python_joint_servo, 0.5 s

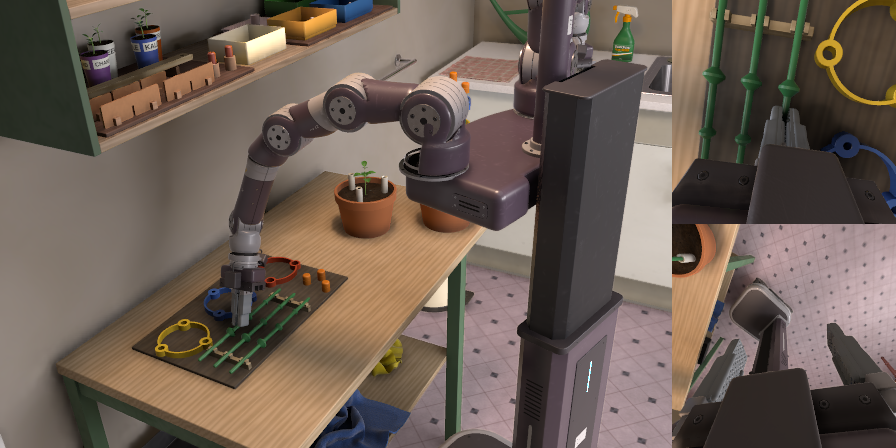R joints 72 -4 20 135 0 29 -36, 131 -405 401, 0 0 -100, -58 -82 0, 94. L joints 20 90 14 53 -45 36 124, 428 422 36, -21 37 -90, 96 26 -12, 6. Torso joints 922. Base. Camera -712 1148 977, 65 -59 -47, -69 -72 -6
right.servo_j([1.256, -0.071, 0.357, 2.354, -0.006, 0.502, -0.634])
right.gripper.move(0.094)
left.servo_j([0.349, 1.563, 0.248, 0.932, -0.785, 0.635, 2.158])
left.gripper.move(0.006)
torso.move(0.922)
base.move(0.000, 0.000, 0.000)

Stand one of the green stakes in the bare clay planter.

right.servo_j([1.256, -0.079, 0.371, 2.346, -0.006, 0.505, -0.633])
left.servo_j([0.301, 1.332, 0.188, 1.260, -0.591, 0.570, 2.021])
left.gripper.move(0.000)
